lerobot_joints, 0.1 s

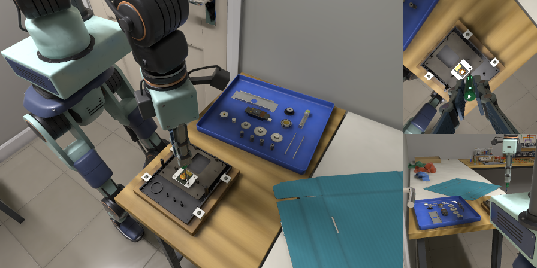R joints 26 26 16 111 -10 44 -60, 472 -102 164, 1 0 -100, 83 -56 1, 16. Torso joints 389. Base. Camera 701 -335 585, -39 52 -75, 84 54 -6
{"j1.pos": 26.0, "j2.pos": 26.3, "j3.pos": 15.8, "j4.pos": 110.9, "j5.pos": -10.0, "j6.pos": 43.7, "j7.pos": -60.4, "grip.pos": 12, "t1.pos": 388.7, "forward.pos": 0.0, "left.pos": 0.0, "turn_left.pos": 0.0}

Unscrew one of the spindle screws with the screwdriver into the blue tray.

{"j1.pos": 26.2, "j2.pos": 26.2, "j3.pos": 15.9, "j4.pos": 110.8, "j5.pos": -9.9, "j6.pos": 43.9, "j7.pos": -60.6, "grip.pos": 0, "t1.pos": 388.8, "forward.pos": 0.0, "left.pos": -0.1, "turn_left.pos": 0.0}
